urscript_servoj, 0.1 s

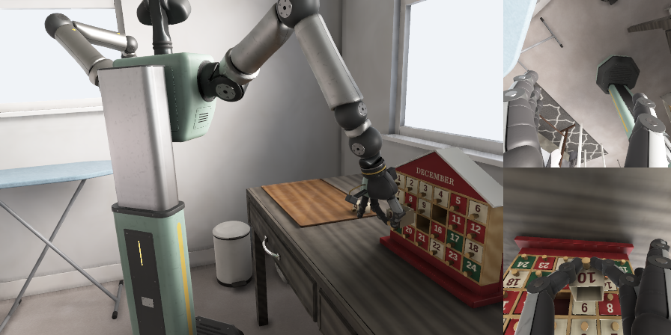R joints 39 133 -127 104 10 11 19, -28 -725 929, 25 -25 -94, 67 74 -2, 7, tips 0 -14 144, 23 89 140, 0 10 146, -23 78 145. L joints 8 132 0 125 -70 39 -141, 359 430 1197, 0 0 -100, 0 -100 0, 126, tips 0 76 145, 23 -74 147, 0 -74 147, -23 -74 147. Torso joints 795. Base. Camera -940 -756 1303, 88 41 -24, 40 -91 -5
servoj([0.6871, 2.3280, -2.2246, 1.8089, 0.1797, 0.1972, 0.3352]) # right
rq_move(241) # right
set_thumb([0.000, -0.014, 0.144]) # right
set_index([0.023, 0.089, 0.140]) # right
set_middle([0.000, 0.010, 0.146]) # right
set_ring([-0.023, 0.078, 0.145]) # right
servoj([0.1345, 2.3081, 0.0039, 2.1762, -1.2217, 0.6786, -2.4624]) # left
rq_move(0) # left
set_thumb([0.000, 0.076, 0.145]) # left
set_index([0.023, -0.074, 0.147]) # left
set_middle([0.000, -0.074, 0.147]) # left
set_ring([-0.023, -0.074, 0.147]) # left
set_torso([0.795])
set_base([0.000, 0.000, 0.0000])

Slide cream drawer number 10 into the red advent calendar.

servoj([0.7488, 2.3153, -2.3014, 1.6708, 0.2227, 0.2952, 0.3185]) # right
rq_move(255) # right
set_thumb([0.000, -0.005, 0.141]) # right
set_middle([0.000, -0.005, 0.140]) # right
servoj([0.1331, 2.3085, 0.0047, 2.1760, -1.2213, 0.6780, -2.4618]) # left
set_base([0.000, 0.000, 0.0002])
